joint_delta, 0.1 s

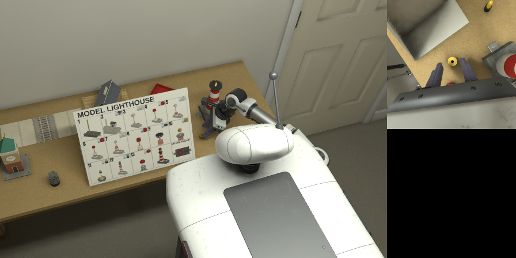R joints 88 86 -88 118 -77 74 -40, 651 -119 50, 16 40 -90, 93 -37 0, 43. Torso joints 633. Base. Camera -363 426 1548, 55 -27 -79, -35 -94 7

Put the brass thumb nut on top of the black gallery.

R494496492498491494502500 B500500500
